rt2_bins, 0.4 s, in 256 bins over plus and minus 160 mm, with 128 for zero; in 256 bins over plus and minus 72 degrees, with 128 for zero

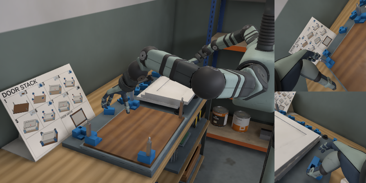R 483 -464 94, -5 50 -87, 100 10 0, 67, tips 13 0 105, 20 79 106, 5 79 105, -9 33 56. L 511 379 219, 0 0 -100, -99 12 0, 81, tips 13 10 103, 18 -89 104, 3 -89 105, -11 -90 102. Base. Camera 29 1211 716, 40 -82 -41, -89 -45 3

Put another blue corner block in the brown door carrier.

0 129 129 100 128 128 128 45 128 128 128 128 128 128 128 128 128 128 128 128 128 128 128 128 128 128 0 128 128 128 128 128 128 128 128 128 128 128 128 128 128 128
